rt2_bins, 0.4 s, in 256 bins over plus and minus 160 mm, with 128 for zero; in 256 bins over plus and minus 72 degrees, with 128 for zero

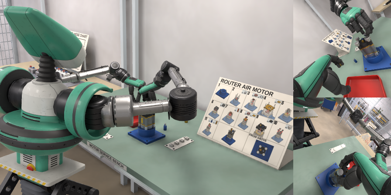R 462 -173 154, -1 -1 -100, -13 99 -1, 30, tips 13 25 124, 23 69 125, 7 72 125, -10 41 60, -22 40 55. L 622 -52 120, 5 -34 -94, -12 93 -34, 68, tips 15 -5 125, 24 -88 125, 6 -88 125, -10 -40 66, -22 -39 60. Base. Camera -747 -883 722, 81 47 -34, 51 -86 1

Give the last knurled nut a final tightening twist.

0 128 128 127 129 128 152 178 128 128 128 129 127 128 128 125 128 128 129 128 129 128 130 128 128 128 128 128 128 74 128 128 128 128 128 128 128 128 128 128 128 128 128 128 128 128 128 128
